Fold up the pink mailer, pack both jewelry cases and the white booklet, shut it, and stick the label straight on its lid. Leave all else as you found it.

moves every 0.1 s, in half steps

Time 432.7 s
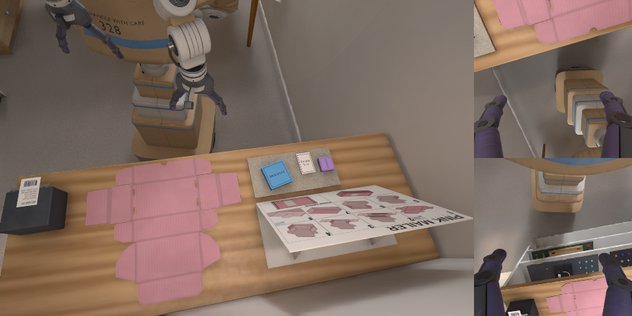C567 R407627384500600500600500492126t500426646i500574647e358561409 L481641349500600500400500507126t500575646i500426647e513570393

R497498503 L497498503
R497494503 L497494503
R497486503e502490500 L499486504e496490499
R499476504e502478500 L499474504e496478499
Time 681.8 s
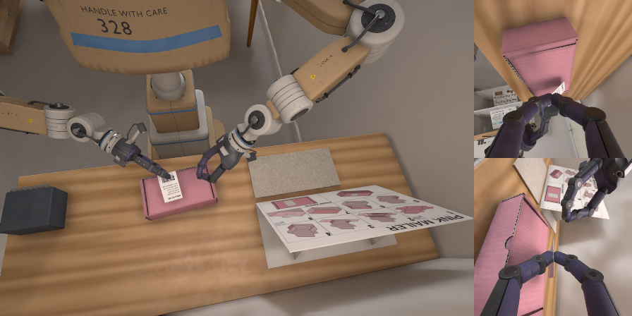C567 R461656304584530455512409461000t500494645i500506646e348618334 L485650303438573470522480405000t500504645i500495646e569575354

hold
R498498502
hold
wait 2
R498498502
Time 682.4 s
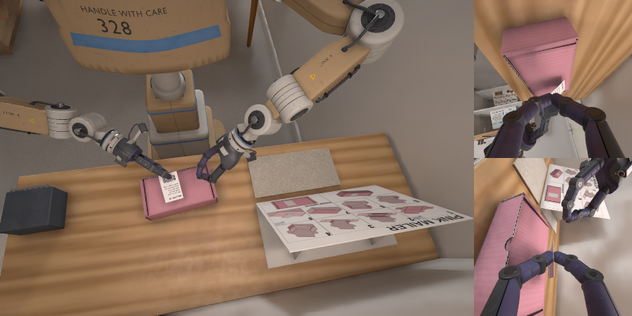C567 R461656304584530455512409461000t500494645i500506646e348618334 L485650303438573470522480405000t500504645i500495646e570575354

hold
hold
hold
R500508500504500501500 L464500482498496500500
R501520496508502503500 L431504461498490500500
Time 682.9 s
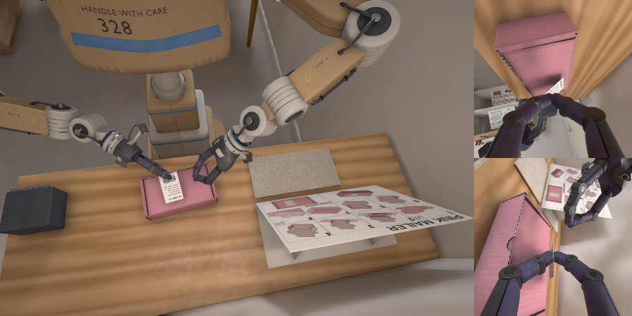C567 R461657304584531456512409459000t500494645i500506646e348618334 L480650301439573469524479405000t500504645i500495646e567575352

R499520496514502504500 L416512451
R498516498517500505500 L424520452
R500512502525500508500e504472474 L446528468
R501510506531500509500e507466471 L472536488
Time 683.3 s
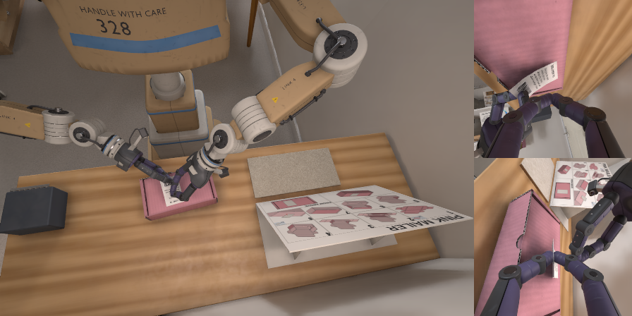C567 R461662303582541460515417446000t500494645i500506646e349616331 L467656292440573468526479406000t500504645i500495646e553580342

R501504506521500507500 L490542498
L500546502e484530496
L499538504e490524498
R500498502 L500526502e492518499
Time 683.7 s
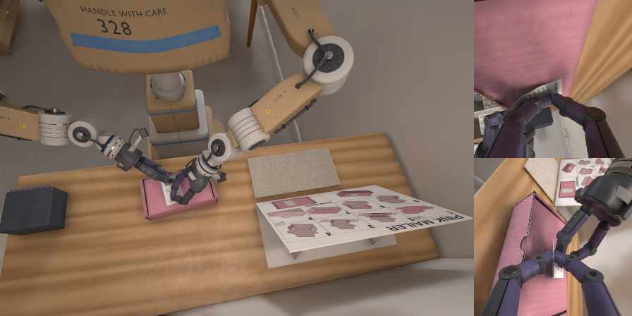C567 R461662303581545463517421441000t500494645i500506646e349613329 L466664291440573467526479406000t500504645i500495646e550586341

L499518504
L501516506500498500500
L501516506i500542467
L501516506
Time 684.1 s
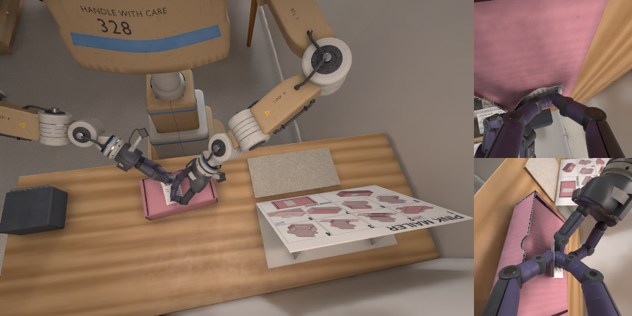C567 R460663303581545463517421441000t500494645i500506646e349613329 L466665292439572466527479406000t500505645i500495645e550587341

hold
hold
R502492502t500507497i500488494 Li500541468
R502486500t500499500i500499500
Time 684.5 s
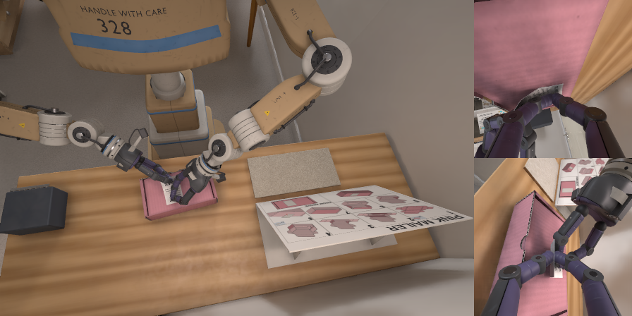C567 R461662303581546463517421441000t500494645i500506646e349613328 L466665292439572466527479406000t500505645i500496645e550587341

R502482500t500498500i500502500
R502482500t500497500i500505500
Rt500491499i500512500
Rt500490499i500512501
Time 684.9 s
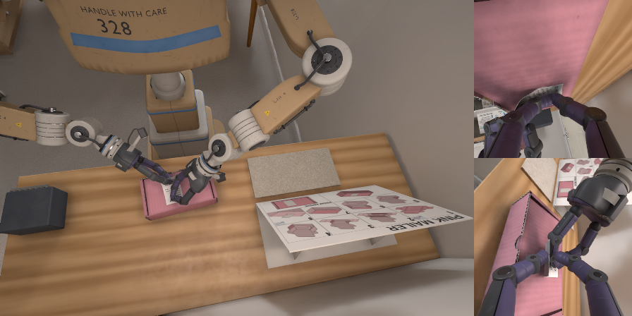C567 R461660302581545463517421441012t500484646i500513646e349612328 L466665292439572466527479406000t500505645i500495645e550587341

R501494506t500491499
R500496510t500494499i500504500
R498496512
R498496514
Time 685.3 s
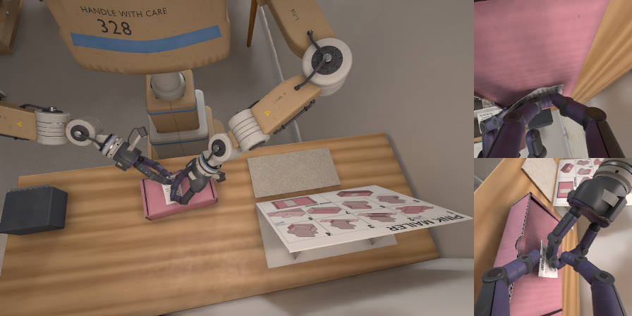C567 R461660303581545463517421441026t500475646i500518647e349612328 L466665292439571466527479406000t500505645i500495645e550587341

R498496516t500501499
R498496516t500503499
R498496516t500503500
R498496516t500503500
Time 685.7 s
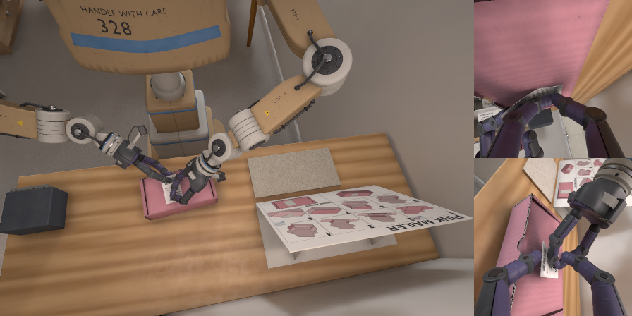C567 R460660304581545462517421442025t500477646i500519646e349613329 L466665292439571466527479406000t500505645i500495645e550587341

R497496518t500503500
R497496520t500503499
R494496523502498498500t500503499
R494496525 L504514503
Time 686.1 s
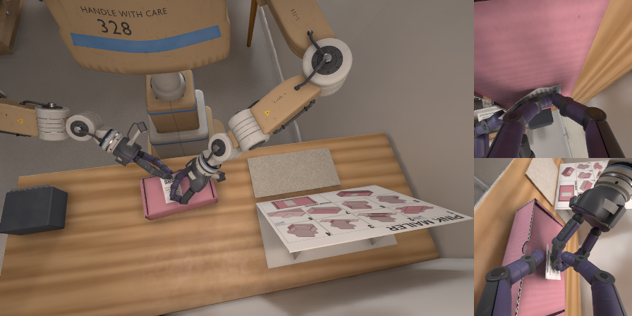C567 R460660307582545463517421441022t500480646i500519646e348613330 L465665292439571466527479406000t500505645i500495645e550587341

R494498515502500500500
hold
hold
hold
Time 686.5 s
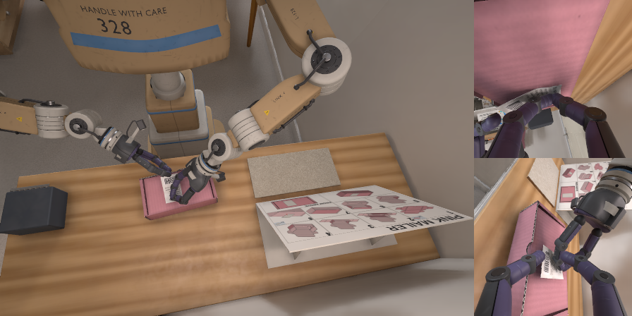C567 R459660308581545464517421441021t500481645i500519646e347613330 L465665292439571466527479406000t500505645i500495645e550587341

Rt500500501
R499498504
R495496517496500499500 L504502503
R487492532492500499500 L503492505
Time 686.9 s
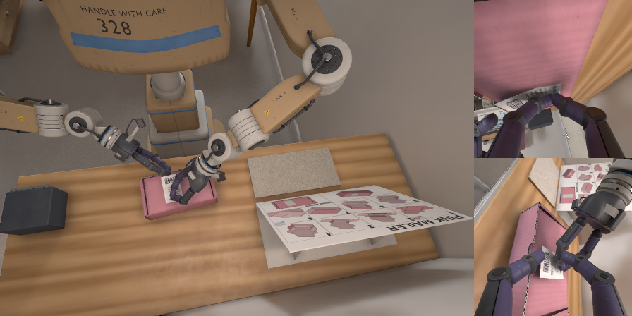C567 R458660310582544463517420442021t500481646i500519646e347614331 L466665292439572467527479406000t500504645i500495646e550587341

R450480535486500496500e452498535 L499488520
R409468529483500495500 L493488535i500542467
R377460512484500496500 L491500531
R364458491488500496500 L495516517
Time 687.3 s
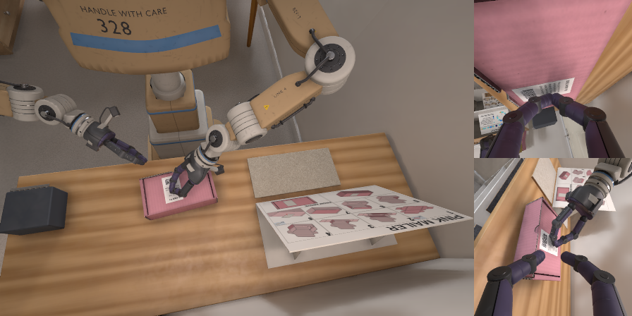C567 R439653314583539459515415450021t500481646i500519646e331609341 L464665297440572466527479406000t500504645i500495646e551586342

R366462475492500497500 L499518508
R375470469 L501514508
R422482480 L500514510
R469492491 L502510510i500541468
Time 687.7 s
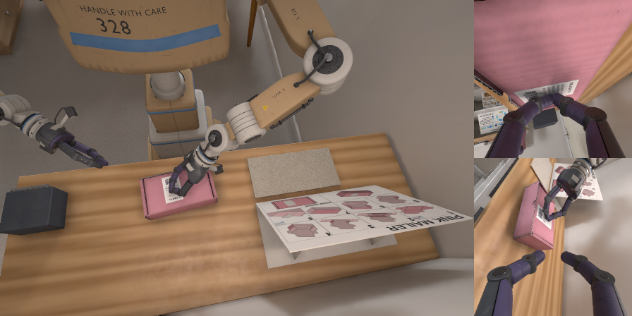C567 R417648309583537458514413452021t500481646i500519646e315593354 L464665297439572466527478406000t500505645i500496645e552588342

L502500510
L502488512
L497484522
L493488531
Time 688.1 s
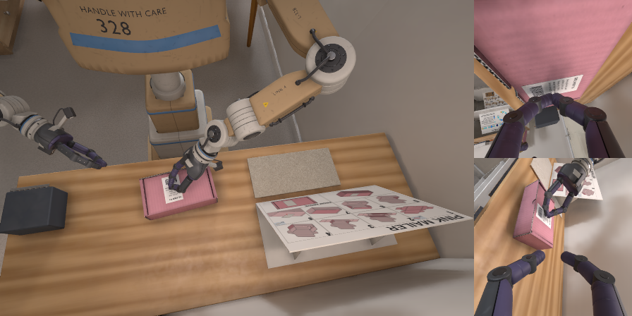C567 R417648308583537458514413452021t500481646i500519646e315592354 L463664300440572467527479406000t500505645i500495646e552587342

L494504527i500542467
L498518516
L501518508
L501512506
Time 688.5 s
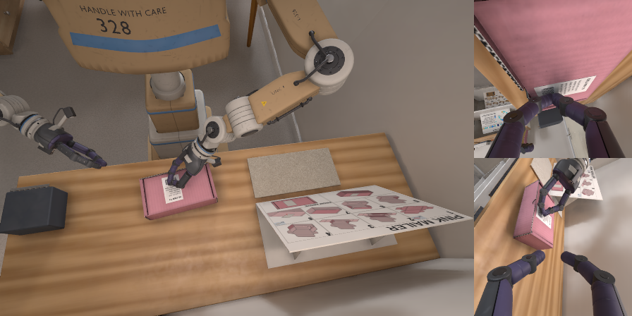C567 R417648309583537458514413452021t500481646i500519646e315592354 L462665303439572466527479406000t500505645i500496645e552589343

L501512508i500541467
L500512510
L502510510
L502510510i500540469
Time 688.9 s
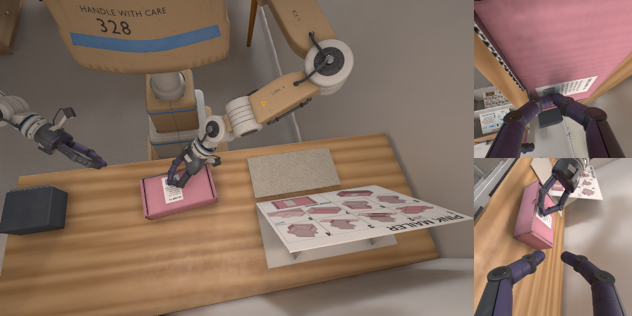C567 R417648308583537458514413452021t500481646i500519646e315592354 L462666303439572466527478406000t500506645i500496645e553589343

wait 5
R504496503
hold
hold
R502498502
L503508509t500470480
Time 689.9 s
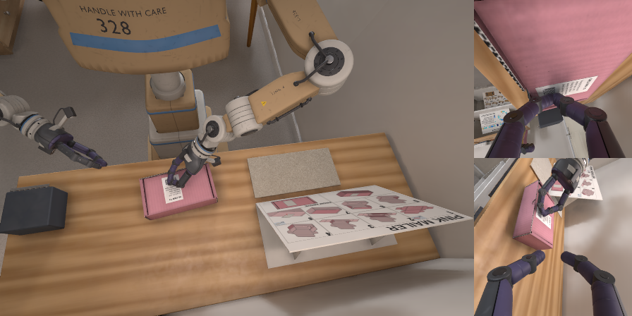C567 R418648308583537458514413452021t500481646i500519646e315592354 L462666304439572466527478406000t500506645i500496645e553589343

L503496509t500481488i500528481
L505482509t500508499i500497498e499480496
L515460508t500526501i500470501
L533442511t500531502i500466502
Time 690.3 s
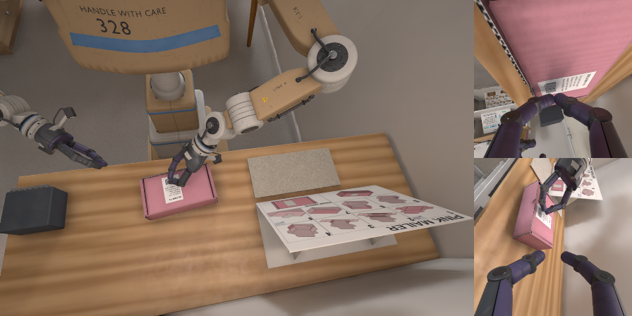C567 R418648308583537458514413452021t500481646i500519646e315592354 L463662305440572466527479406007t500514645i500491644e554585343

L554438520t500524501i500471502
L573438527
L586450531
L596464533e575466568
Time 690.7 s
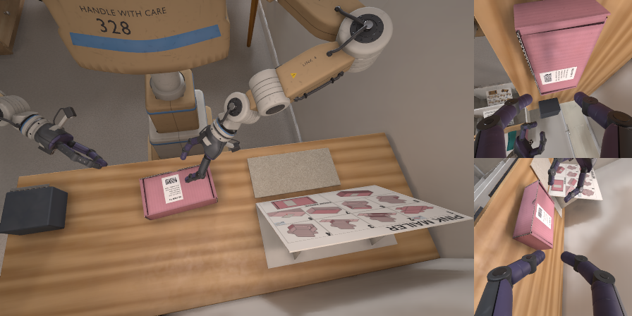C567 R418648308583537458514413452021t500481646i500519646e315592354 L477650310440572466527478406059t500538646i500463647e568577352

L598472533
L594472533
L583474529
L565482524
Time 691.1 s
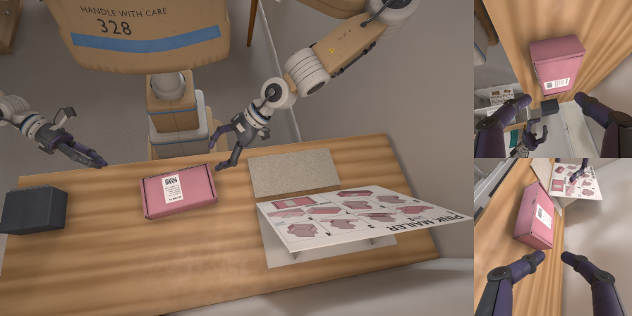C567 R418648309583537458514413452021t500481646i500519646e315592354 L496645316440572466527479406060t500538646i500462646e581572369

L540488514
R500498502 L515494506
hold
hold
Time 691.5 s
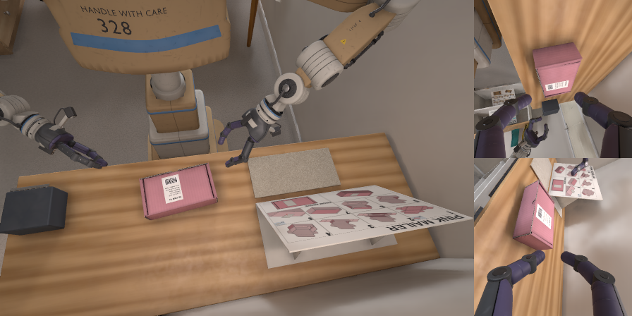C567 R418648308583537458514413452021t500481646i500519646e315592354 L502644318440572466527479406060t500538646i500462646e584572374

hold
hold
hold
hold
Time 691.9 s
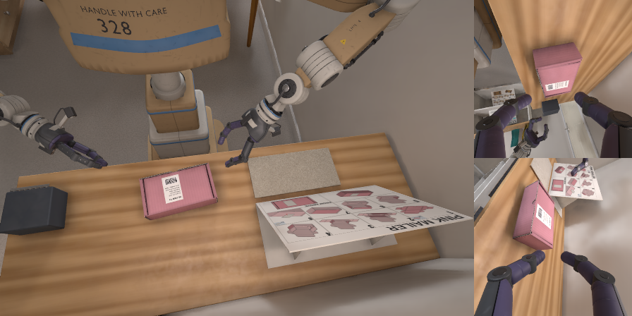C567 R418648309583537458514413452021t500481646i500519646e315592354 L501644318440572467527479406060t500538646i500462646e584572374

hold
hold
hold
hold
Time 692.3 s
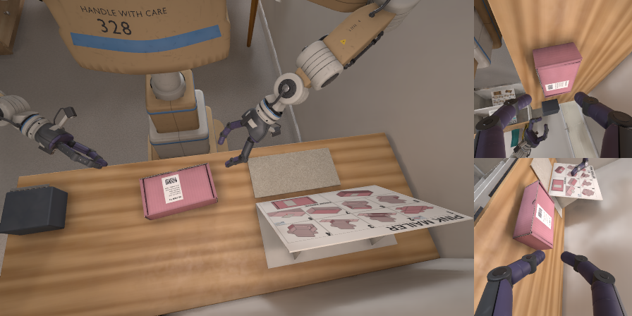C567 R418648309583537458514413452021t500481646i500519646e315592354 L501644318440572467527479406060t500538646i500462646e584572374

done
